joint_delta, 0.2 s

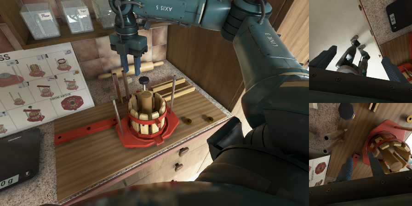R joints 105 49 -97 91 -80 94 -74, 499 -261 1132, 1 1 -100, -90 -44 -1, 38. L joints 134 71 -94 127 -55 111 -78, 282 281 1244, 0 0 -100, 65 -76 0, 110. Torso joints 480. Base. Head -38 45. Camera 94 -50 1411, 56 -44 -70, -61 -79 0

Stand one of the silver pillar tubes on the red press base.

R479427497346485494500500
